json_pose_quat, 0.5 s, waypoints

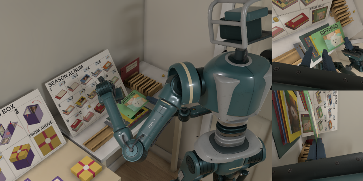R 367 251 82, 72 69 8, -17 7 98, 1. L 292 441 160, 48 -31 -82, -14 -95 28, 28. Base. Camera -867 652 1155, 76 -20 -62, -26 -96 0
{"right": {"position": [0.367, 0.251, 0.082], "rotation": [0.341, 0.212, 0.645, 0.650], "gripper": 0.001}, "left": {"position": [0.292, 0.441, 0.160], "rotation": [0.155, 0.954, -0.030, 0.254], "gripper": 0.028}, "base": [0.000, 0.000, 0.000]}

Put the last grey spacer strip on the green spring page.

{"right": {"position": [0.367, 0.252, 0.070], "rotation": [0.316, 0.247, 0.670, 0.625], "gripper": 0.000}, "left": {"position": [0.276, 0.469, 0.127], "rotation": [0.061, 0.963, 0.121, 0.231]}}
